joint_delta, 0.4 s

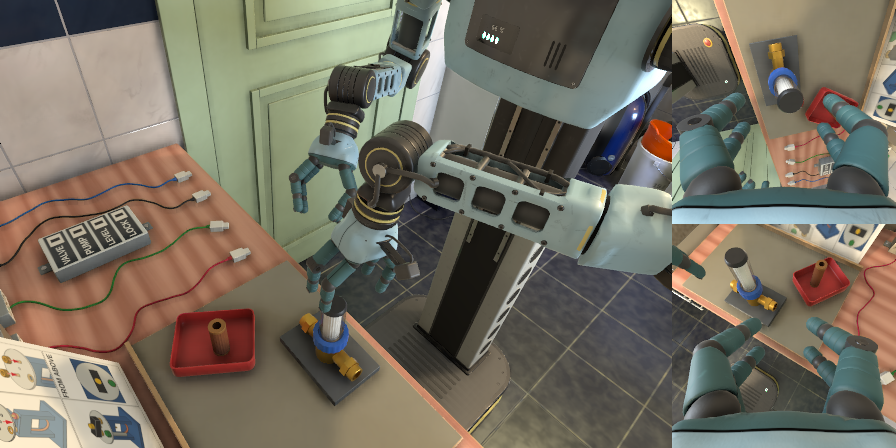R joints -27 19 -12 139 17 -63 83, 387 -129 191, 60 36 -71, 51 -86 0, 46, tips 18 -31 131, 19 31 131, -19 31 131, -19 -31 131. L joints 68 26 -85 99 63 -81 -117, 463 29 199, 15 -8 -99, 97 -17 16, 81, tips 18 49 131, 19 -48 131, -19 -48 131, -19 48 131. Torso joints 843. Base. Camera 763 298 688, -51 -52 -68, -75 66 7

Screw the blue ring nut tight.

R502500500498500499500500i500500500m500500500r500500500 L485590495652428528570499t500500500i500500500m500499500r500501500 B500500500
